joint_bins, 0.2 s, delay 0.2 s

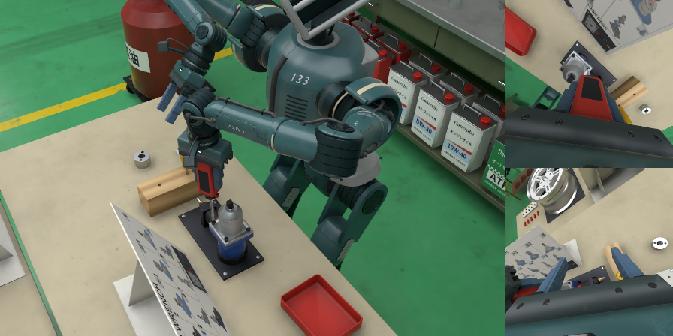R joints 131 40 -102 137 -101 77 -64, 399 -99 321, 68 9 -73, -17 -95 -27, 80. L joints 122 33 -108 107 117 -84 98, 403 109 263, -3 -1 -100, 49 -87 0, 42. Torso joints 403. Base. Camera 807 954 1163, -39 -62 -68, -85 53 -1

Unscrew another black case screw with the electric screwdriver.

128 128 128 128 128 128 128 185 131 126 129 136 131 131 137 62 128 128 128 128
